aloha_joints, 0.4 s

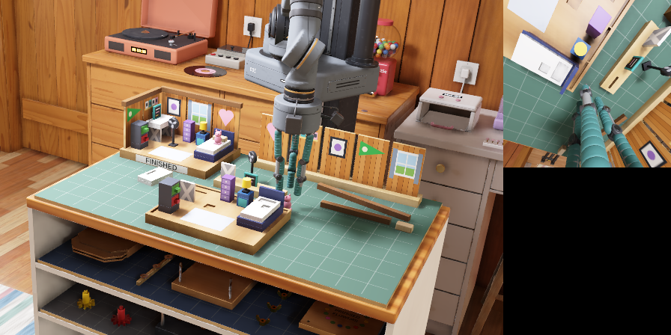R joints -48 -2 38 116 -8 31 33, 384 375 72, 0 0 -100, 17 -99 0, 31. Torso joints 836. Base. Camera 1374 1336 681, -62 -68 -38, -76 65 7
[-0.832, -0.042, 0.655, 2.021, -0.145, 0.540, 0.572, 0.24, 0.836, 0.000, 0.000, 0.000]

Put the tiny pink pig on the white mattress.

[-0.831, -0.043, 0.687, 2.022, -0.134, 0.501, 0.574, 0.24, 0.836, 0.000, 0.000, 0.000]
